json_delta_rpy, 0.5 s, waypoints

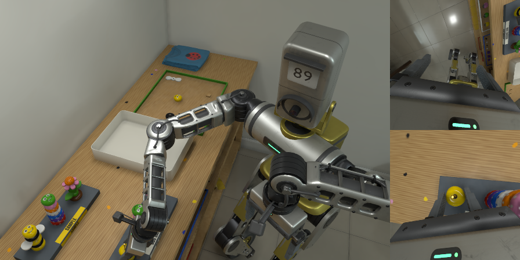R 589 -143 79, 39 -32 -87, -64 -77 0, 44. L 358 186 400, 0 0 -100, 0 -100 0, 110. Base. Camera 720 382 1069, -44 -58 -69, -80 61 1

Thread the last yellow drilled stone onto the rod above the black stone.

{"right": {"position": {"x": 0.0, "y": 0.0, "z": 0.5}, "rotation": {"roll": -0.2, "pitch": 0.1, "yaw": -0.4}, "grip": 0.54}, "left": {"rotation": {"roll": 0.0, "pitch": 0.1, "yaw": 0.0}}, "base": {"forward": 0.0, "left": -0.1, "turn_left": 0.0}}
